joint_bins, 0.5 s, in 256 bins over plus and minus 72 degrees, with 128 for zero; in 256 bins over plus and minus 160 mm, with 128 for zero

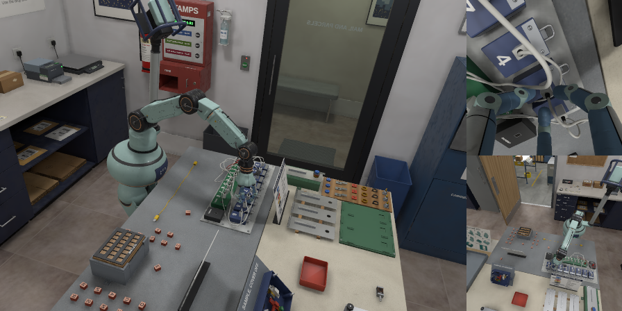R joints 15 49 68 -7 52 47, 626 -198 960, 8 -15 -99, 52 -84 17, 27, tips 0 -22 147, 19 11 147, -18 11 147. Torso joints 315. Base. Camera 877 -1496 2023, -21 82 -53, 95 29 8

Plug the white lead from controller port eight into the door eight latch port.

132 137 109 142 148 157 49 128 128 128 128 128 128 128 128 128 128 128 128 128
